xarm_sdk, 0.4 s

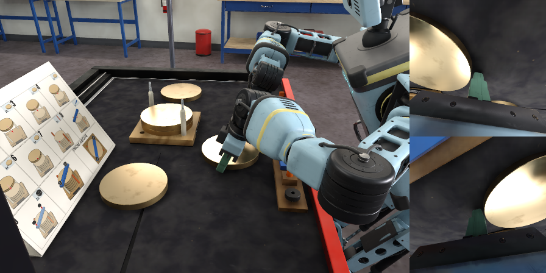R 480 75 21, 36 -5 -93, 9 100 -2, 0. L 501 274 18, 36 -4 -93, 9 100 -1, 0. Base. Camera 393 983 528, 18 -85 -50, -98 -21 -1
right.set_servo_cartesian([479.7, 75.1, 20.8, -178.7, 21.6, 175.2])
right.set_gripper_position(0)
left.set_servo_cartesian([501.4, 273.6, 17.9, -179.4, 21.3, 175.1])
left.set_gripper_position(0)
base.move(0.0, 0.0, 0.0)

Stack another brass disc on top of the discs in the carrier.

right.set_servo_cartesian([478.7, 88.9, 22.1, -180.7, 21.6, 175.0])
left.set_servo_cartesian([496.3, 259.1, 15.8, -178.3, 21.6, 174.5])
base.move(0.0, -0.1, 0.0)
